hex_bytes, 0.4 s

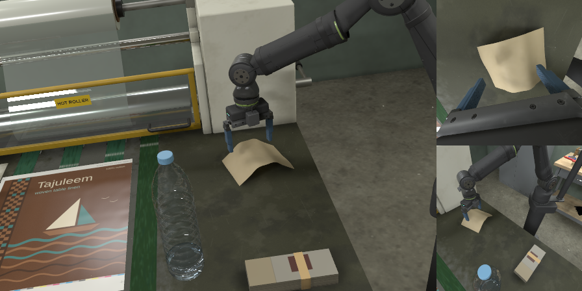R 13 769 1194, 0 100 0, 94 0 35, 110. Camera 852, -6 54 84, 99 10 0

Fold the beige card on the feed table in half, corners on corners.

7AD8B7A607FB7FF7EC3C8
